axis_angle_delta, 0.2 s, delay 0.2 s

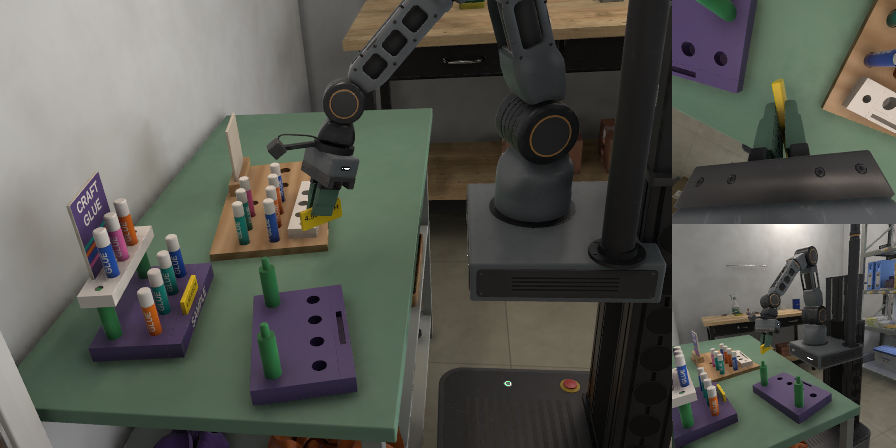R 434 156 135, 28 22 -93, 64 -77 0, 7. Base. Camera 197 1151 678, 18 -85 -49, -98 -15 -10

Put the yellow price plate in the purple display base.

position: -3.3 12.2 -2.4; rotation: 0.02 0.00 1.00 39.2; gripper: 0.8
base: 0.0 0.0 0.0
